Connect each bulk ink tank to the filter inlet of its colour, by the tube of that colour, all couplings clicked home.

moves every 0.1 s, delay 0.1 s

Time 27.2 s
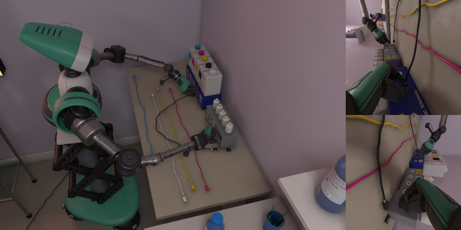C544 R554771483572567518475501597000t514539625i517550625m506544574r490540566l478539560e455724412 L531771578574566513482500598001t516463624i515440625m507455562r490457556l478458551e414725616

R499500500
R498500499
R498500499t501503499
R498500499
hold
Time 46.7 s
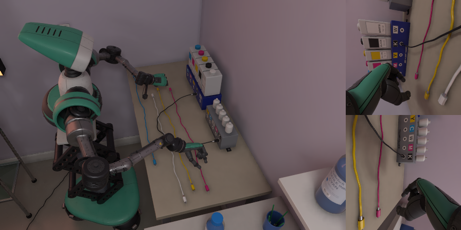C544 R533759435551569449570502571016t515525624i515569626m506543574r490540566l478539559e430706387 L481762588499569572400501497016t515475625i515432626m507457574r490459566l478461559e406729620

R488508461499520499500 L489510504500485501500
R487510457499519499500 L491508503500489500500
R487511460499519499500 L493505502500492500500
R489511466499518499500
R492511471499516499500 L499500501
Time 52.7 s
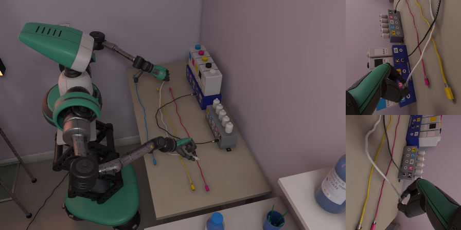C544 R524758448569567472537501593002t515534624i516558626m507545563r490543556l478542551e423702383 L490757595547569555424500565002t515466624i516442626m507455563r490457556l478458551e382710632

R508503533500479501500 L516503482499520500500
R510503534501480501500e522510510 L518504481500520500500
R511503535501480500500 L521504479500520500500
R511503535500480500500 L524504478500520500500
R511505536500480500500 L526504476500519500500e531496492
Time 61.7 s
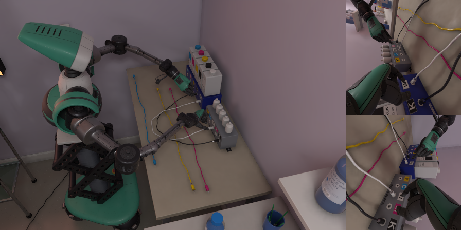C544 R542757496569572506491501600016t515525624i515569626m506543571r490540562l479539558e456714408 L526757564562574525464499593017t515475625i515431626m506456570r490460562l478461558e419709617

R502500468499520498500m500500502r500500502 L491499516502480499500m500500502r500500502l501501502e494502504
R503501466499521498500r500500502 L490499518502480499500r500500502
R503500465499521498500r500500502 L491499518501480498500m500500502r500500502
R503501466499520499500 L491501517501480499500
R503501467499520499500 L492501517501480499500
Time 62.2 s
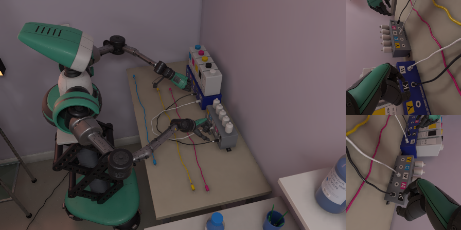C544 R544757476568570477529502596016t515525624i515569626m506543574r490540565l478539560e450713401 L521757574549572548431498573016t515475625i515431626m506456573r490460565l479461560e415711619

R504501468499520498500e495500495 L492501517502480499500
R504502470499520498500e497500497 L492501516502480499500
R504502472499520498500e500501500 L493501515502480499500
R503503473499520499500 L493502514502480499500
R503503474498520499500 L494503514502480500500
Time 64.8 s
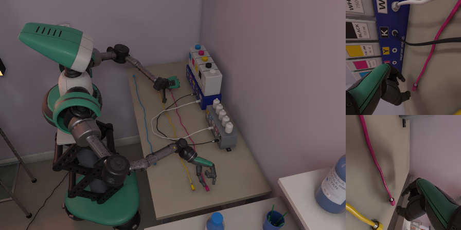C544 R540776421519564426597500525016t515525624i515569626m506543574r490540566l478539560e445718398 L497775599483567572403500477016t515475625i515431626m506456574r490460566l479461560e420722613

R497516502500500501500 L497516498
R499511501 L500512499
R499507499 L500507500
R499504499 L500503500
hold
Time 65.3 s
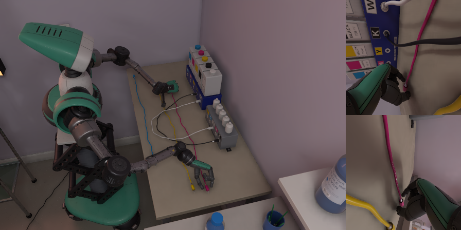C544 R539782421519564426597500525016t515525624i515569625m506543574r490540566l478539560e445720399 L496781598483567572403500477016t515475625i515431626m506456574r490460566l479461560e419725611

L500501500
hold
Rt501502501i500496500 Lt501496500i500503500
R501501499t501504501i501494500 L500501501500501500500t500494500i500506500
R501501498 L500501502t501494500
R501501498t501506500i501493500 L499501502500501500500t501494500i501507500
Rt501507500i501493500 Lt501495500i501507500
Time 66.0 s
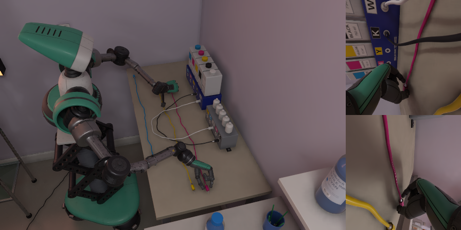C544 R539782421519564426597500524011t514528625i515566626m506543574r490540566l478539560e445720399 L496781598484567572403501478009t514470625i515435626m506456574r490460566l479461560e419725612

Rt501507499i501493499 Lt501495500i501507500
Rt501506499i501492499 L500501500t500495499i501508499
Rt500506499i501492499 Lt500499500i501509499
Rt501504499i501494498 Lt501494498i502510497
Rt501510497i502488496m500500498r500501498l501500498 Lt502487496i503516495m500500497r500500497l500500498
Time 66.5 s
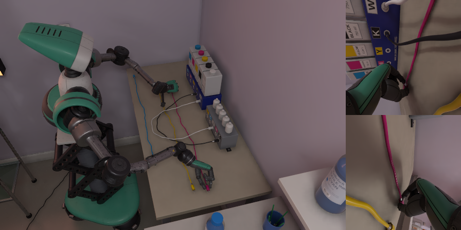C544 R539782421519564426597500524003t515534625i515561627m506543574r490540566l478539560e445720399 L496781598484567572402501478004t515467625i515440627m506456574r490460566l479461560e419725612

R499501499t502516494i503482493m500500497r500500497 L499500500t502480493i503520492l501500497
R499495501t502517494i503481493l501500497 L499494500t502481493m500500497r500500497
R498487503t502517494m500500497r500500497 L499486501t502481493i504520492m500500497r500500497l501499497
R497476507t502514495i503484494m500500497r500500497l501500497 L497476504t502487496i503514495m500500497r500500497
R493471511t501509497i502489496m500500497 L494471507500501500500t501491498i502510497m500500497l500500498
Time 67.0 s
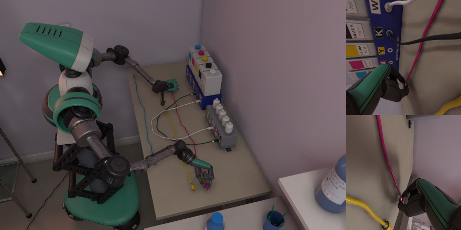C544 R539779422519564426597500524001t515535624i516560626m506544570r490540562l479539557e445720399 L496778598484567572402500478002t515465624i516441626m506456570r490460562l479461556e418724613

R489472515500495500500t501508498i502491497m500500497r500500497l500500498 L490472511500506500500m500500497r500500497l500500498
R486477517500489500500t501509497m500500497l500500498 L486477514500511500500m500500497l500500498e474482524
R482481520500485500500t501511497i501489497m500500497r500501497l500500498 L482481518500516500500t502489497m500500497r500499498l500499498
R478482524500482500500t501513496i501487496m500500497l500501498 L479483521500518501500t502490497m500500497
R475484527500481501500t502515495i502485495m500500497 L477485523500519501500t501489496i501511496r500499499l500499499
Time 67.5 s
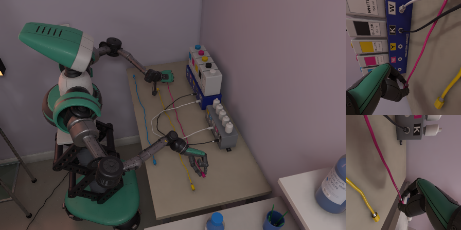C544 R532766431531564430592500540002t515535624i516560626m507544566r490540558l479539553e440714394 L490765605498567574400501496003t515466625i516441626m506456565r490460558l479460553e407716623

R476485528500480501500t502516495i503483494m500501498r500501499l500501499 L478485523500520500500t501487496i501513496m500499498r500499499l500499499
R479487528500480501500t502518494i503482493m500501498l500501499 L482487520500520500500t501489497i501511496
R483489529500480500500r499501499 L486489516500519500500t501488497i502513496r499499499l500499499
R487491529500480500500r499501499l500501499 L492492511499519500500t501486496i503515495r499499499
R491493530500480501500 L497494508499520500500t501484495i503517494
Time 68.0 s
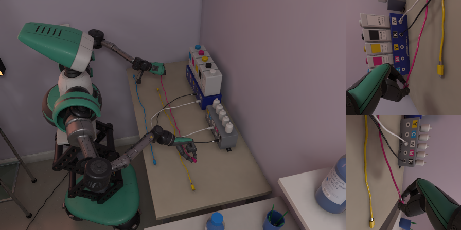C544 R523759444551564443574500567002t515535624i516559626m507545563r490542557l478541552e432708388 L481759614521567572404500528003t516465625i515441626m506455563r490459557l478459552e380708633

R495496531501480501500 L502496504500520500500t501483494i503518493r500499499
R499498532501480500500 L506497501500519500500t501482493i503520492r500499499
R501500531501480500500 L510499498499519500500
R503500530500480500500 L512501496499520500500
R505501529500480500500 L513502495500520500500
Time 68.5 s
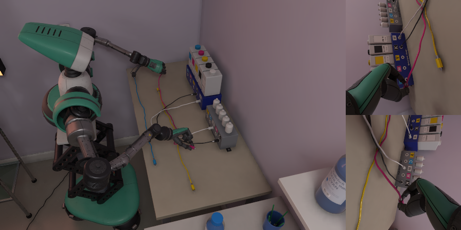C544 R521758463569564467542500591002t515535624i516559626m507545563r490542556l478542551e431708387 L484757615546567558421500562002t516465624i516441626m506455563r490457556l478458551e369704633

R506502527500480501500 L514502494500520501500
R507503527501480501500e512501507 L516503493500520501500
R509503526501480501500 L517503492500520500500
R511504524500480500500 L518504492499520500500
R512505521500480500500 L518504493499519500500
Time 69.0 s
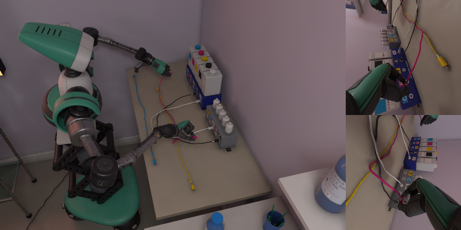C544 R525759478576565494508501600002t515535624i516559626m507545563r490542556l478542551e437709391 L493758611563567539448500585002t516465624i516441626m506455563r490457556l478458551e372704634

R513504517500480500500 L518504494500519500500
R514502514501482500500 L518503495500519500500t501485495i503516494m500500499l500500499
R521503515501486500500 L526504497499514499500
R529506518501491500500 L535506499499508499500t501483494i503518493
R529507516 L534506502500504500500t500487496i501514495
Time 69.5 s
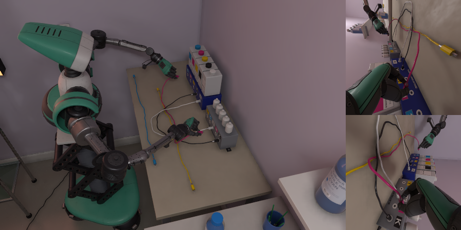C544 R532760487575564515480500598002t515535624i516559626m507545563r490542556l478542551e446710397 L503760608572567520473500596002t516465624i517441626m506455563r490457556l478458551e384708632

R524505509500498500500 L526504504500502500500t500490497i500511497
R513501503t502516495i503484494r500501499 L513501503t501491497i501510497
R504499501t502514496i503485495 L503500501m500500501l501500501
R499498500500500500500t501509497i501491497 L499499500r500500501
Rt501508497
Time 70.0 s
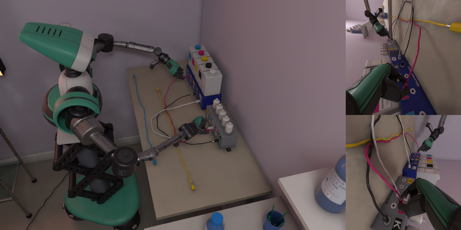C544 R542762492574564519475500597002t515535625i516559626m507545563r490543556l478542551e453714405 L514762609572567517476501597003t515466624i516441626m506455563r490457556l478458551e395712629

hold
Rm500500501r500500501
hold
hold
hold
hold
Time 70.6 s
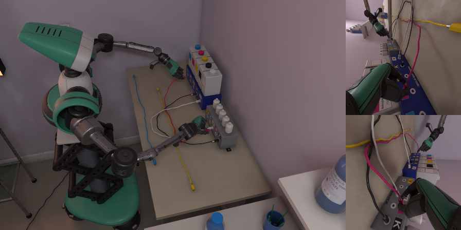C544 R542762492574565519475500597003t515534624i516559626m507545563r490543557l478542551e453714405 L514762609572567517476501597003t515466624i516441626m506455563r490457557l478458551e395712629

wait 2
R501506500t502513497i502489497 L501505500500500501500t501487496i501513495
R503513500499500501500t502513496i502488496 L503512501500501502500i502514495
R505520501499500503500m500500499r500500499 L505519501500501503500t501486496r500500499
R507522502499500503500 L507521502500501504500
R509516503 L509515502
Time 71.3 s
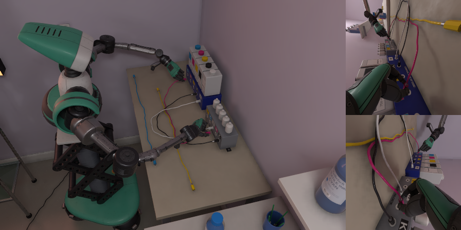C544 R544768492572567518475500597002t515535624i516559626m507545563r490543556l478542551e454716407 L516768610570569516477500597003t515466624i516441626m506455563r490457556l478458551e398714628

R510508503500500501500 L510507502
R509502502 L508501502
R506500501 L506500502
R504499501 L505499501
R505499501 L504499501
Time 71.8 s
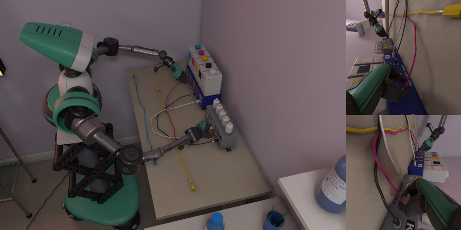C544 R548772493571568518475500597002t515535624i516559626m507545563r490543556l478542551e456720411 L520771611569570516478500597003t515466625i516441626m506455563r490457556l478458551e403717625

R505500501 L504499501
R504500501 L504500501
R504500501 L505500501
R505500501 L505499502t502485495i502515495
R506500500t502515495i502485494 L505499502t502482494i503518494
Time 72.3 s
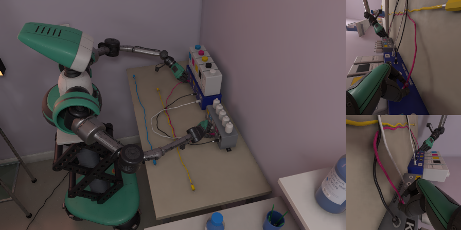C544 R550772494571568518475500597002t515535624i516559626m507545563r490543556l478542551e457720413 L522771611569570516478500598003t516465625i516441626m506455563r490457556l478458551e405717624

R506500500t502518494i503483493 L506500503t501480493i503520493
Rt502520493i503481492 Lt501478492i503523491
Rt502522491i504478491 Lt501476490i503526488
Rt502525490i504476490 Lt501474489i502528487
Rt503526490i505475489 Lt502474489i498528486m500500499
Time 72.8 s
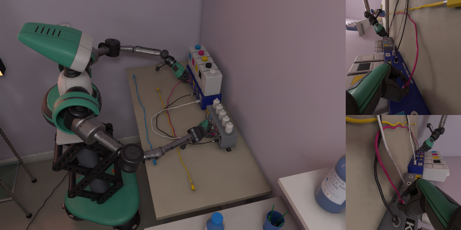C544 R550772494571568518475500597002t516535624i516559625m507545563r490543556l478542551e458721414 L523771612569570516478500597001t516464624i521442627m506455563r490457556l478458551e406718623

R504500500t502525490 Li502528487
Lt504474489i504527487
hold
hold
hold
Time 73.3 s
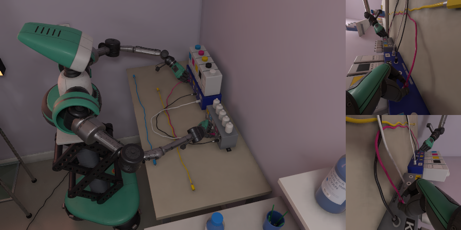C544 R550772494571568518475500597001t516535624i516559625m507545562r490543556l478542551e458721414 L523771612569570516478500598001t516464624i517441626m507455562r490457556l478458551e406718623

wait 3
R505500500t502527488i505473487 L505501502500499499500t504472488i505529486
R506500500t503528487i506472486 L506501502500499498500t504471487i505531485
R507500500500501501500t503529487i506471486 L508501503501499498500
R507500500 L509500504
R508500500 L510500506
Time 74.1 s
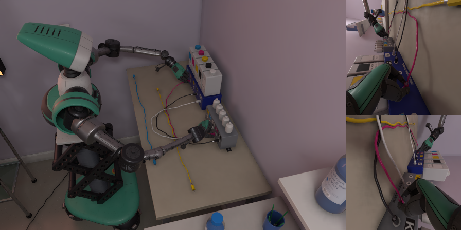C544 R551772494571569518475500597001t516536624i516559625m507545562r490543556l478542551e458721415 L523771611570569516478500597001t519464624i516441626m507455562r490457556l478458551e406718623

R509500500 L510500507
R509500500 L511501507t499471487e507498497
R510501500 L511501507
R512501500
R513501500
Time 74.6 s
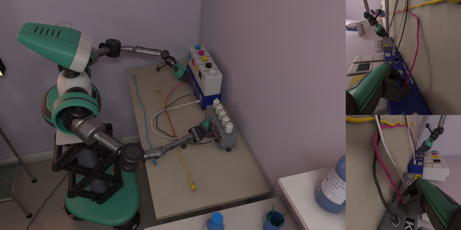C544 R551771494570569518475500597001t517536624i516559625m507545562r490543556l478542551e459721416 L524771612570570516478500598000t522463624i516441626m507455562r490457556l478458551e408718622

R513501499t501528488
R514501499t502529487
hold
hold
hold
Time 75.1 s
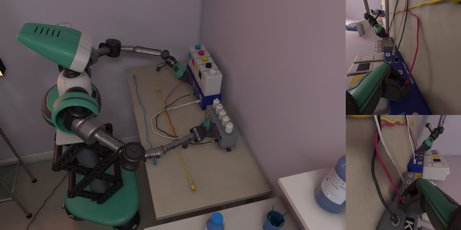C544 R552771494570569518475500597001t517536624i516559625m507545562r490543556l478542551e460721417 L524771612570570516478500598000t522463624i516441626m507455562r490457556l478458551e408718622

L508502505
L506502504
L505502504500500500500
L504502504500502500500
L504502505500504500500
L505502505500504501500
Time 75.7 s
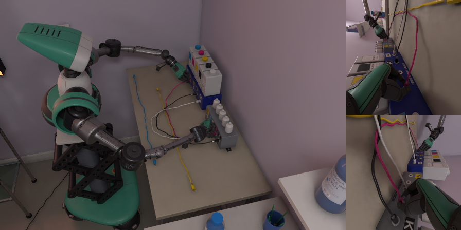C544 R552771494570569518475500597001t518536624i516559625m507545562r490543556l478542551e460721417 L524770612571569514480500598000t521463624i516441626m507455562r490457556l478458551e408718622

L505502504
hold
hold
L506502505500501500500
L507502506500502500500
L508502506500502500500
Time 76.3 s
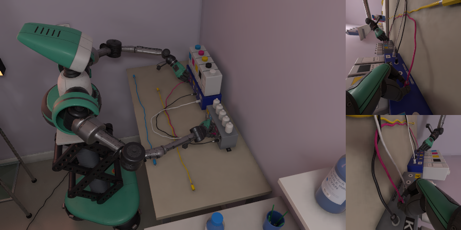C544 R552771494570569518475500597001t518536624i516559625m507545562r490543556l478542551e460721417 L524770612570570511485500599000t521463624i516441626m507455562r490457556l478458551e410718621

L510502506
L511502507501500499500
L512502508501500499500
L511503507
L511502507
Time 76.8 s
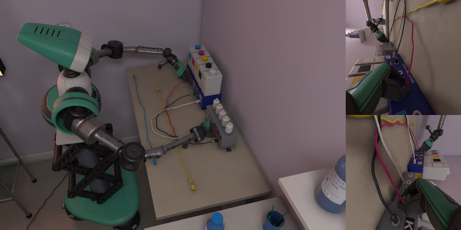C544 R552771494570569518475500597001t518536624i516559625m507545562r490543556l478542551e460721417 L525770613571570508488500599000t522462624i516440626m507455562r490457556l478458551e412719619

hold
hold
hold
R506501499 L505502504
R501501500 L500502501
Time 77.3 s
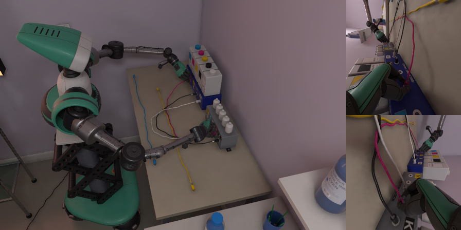C544 R552771494570569518475500597001t518536624i516559625m507545562r490543556l478542551e460721417 L525770613571570508489500599000t523461624i516440627m507455562r490457556l478458551e413719619

R498501500 L497502499500499500500
R496500500499500500500 L496501497
L496501497
Rt502522492i504478491 Lt498476489i506530486l500500499
Rt503524491i505476490 Lt498473487i506532484
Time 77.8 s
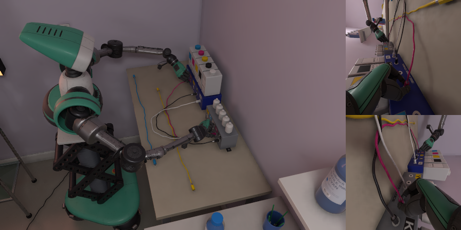C544 R552772494571569517476501597001t516536624i516559625m507545562r490543556l478542551e459721415 L524770613571570509488500599000t521462624i515440626m507455562r490457556l478458551e410719621

Rt503527489i505474488
Rt503522491i504479491 Lt499478491i505525490
Rt501507498i502492498 L498500499t499492498i501509498
R499499500t500499500i500501500 Lt500501500i500499500
Rt500498500i500501500 L498499499t500501500i500499500
R498497500t500498500i500502500 L498497499t500502499i500498499
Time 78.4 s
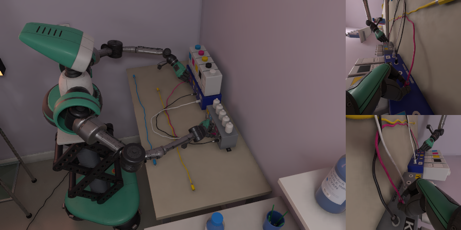C544 R552772494571569517476501597003t516534625i516560626m507545562r490543556l478542551e459721415 L524770612571570509488500599002t521464625i515439627m507455562r490457556l478458550e410719621

R496492499t500498500i500502500 L496491499t500501499i500498499
R493484498t500495500i499505500m500500502r500499501l500499501 L491483498t499505499i499495499m500500502r500501502l500500501
R488476495t500493500i499507500r500497503e494485485 L484475497t497509500i500492499m500503504r500501504l500501503e481484514
R484471491500501500500m500499507r500498506l501498505e491482481 L478471496500499500500t496508501i500494500m500501505l501502506
R484474486501503500500m500499504r500499504l501499504e488483479 L478476496500494500500t495505501i500497500m500501508r500501506l501501504
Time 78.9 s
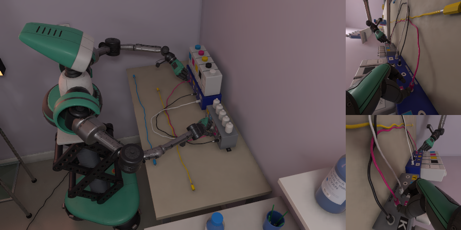C544 R549766493571569517475501597012t515528625i515565626m507545564r490541557l478541551e457717411 L521764611571570509488500599010t520469624i515434626m507455564r490458557l478458552e405715625

R487481483501506500500m500499507r500500503 L482486496500488500500l501502504
R492490482500511501500m499500505r500500502l500500502 L487494496501484500500t498501500i500501500m500500502r500500504l501502503
R495495483500516501500m499500505r500500502 L490496496501481500500m500500502r500500502l501501503
R496498480500518500500r500500502l500500502 L491498497501480500500m500500502r500500502l500500502
R495499477500517500500m500500502r500500502 L490498497500480500500
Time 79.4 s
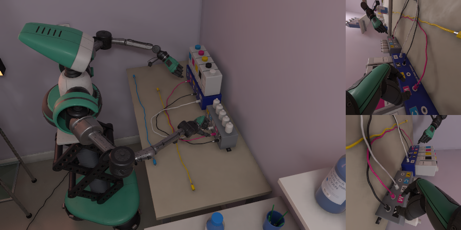C544 R543758484572569506491500600016t515525625i515569626m506543572r490540563l478539556e451710402 L512757610567570525466498594016t516475624i515431626m507457571r490459564l479462558e393707631

R495500474500517500500r500500502l500500502 L489498496500481499500m500500502r500500502
R495500474500517500500r500500502 L489499496500481499500
R495500473500518500500 L489500496501480499500
R496500473500518500500r500500501l501500501 L490500498501480499500
R496500474500518500500 L490500498500480499500
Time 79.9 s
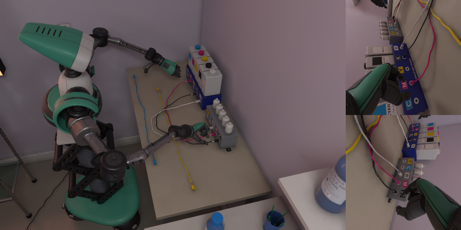C544 R541758471571569484521500598016t515525625i515569626m506543574r490540565l478539559e444708395 L506757608555569546437498577016t516475624i515431626m507457574r490459566l479461559e388705632

R496501475500518500500 L490500498500479499500
R497501476500518499500 L490501497501479499500
R497501477500518499500 L491501497501480499500
R497501478500518500500 L492501497501480499500
R497502479500518500500 L492502497501480500500
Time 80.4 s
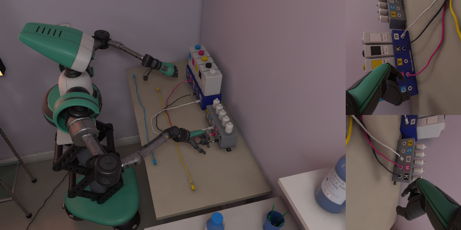C544 R539758457562569463551500586016t515525625i515569626m506543574r490540566l479539559e440709392 L500758608536568563413499550016t516475624i515431626m507457574r490459566l479461559e391708631

R497503479500518500500 L492503497501480500500e520503493
R497503479500518500500 L491504497501480500500
R496505471500518500500 L488506497501480500500
R495508463499518500500 L484509497501480500500
R495510459499518500500 L483510497501480500500
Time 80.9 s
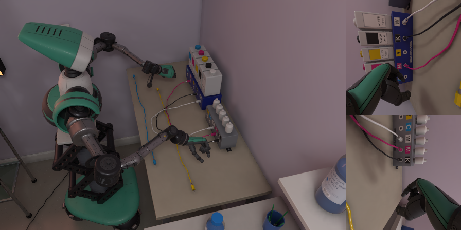C544 R537760444547569446576499565016t515525625i515569626m506543574r490540566l479539559e439709392 L494760607512568573401500516016t516475624i515431626m507457574r490459566l479461559e399711628

R495511461500517500500 L484510497501481500500
R495511465500516500500 L486512497501481500500
R496510471500515500500 L489512498501483500500
R497509479500512500500 L492509498501486500500
R498507485499509500500 L494506499500490500500e510502494
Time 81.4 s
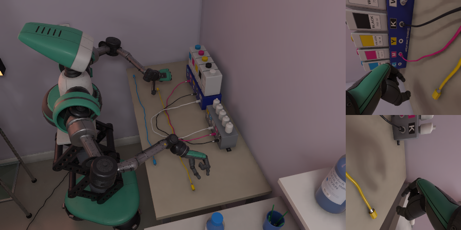C544 R534766424529569434592499540016t515525625i515569626m506543574r490540566l479539559e436710390 L486765606487567573402501482016t516475624i515431626m507457574r490459566l479461559e407716623

R499503492499505500500 L496503500
L498501500500498501500
hold
L500500500
hold
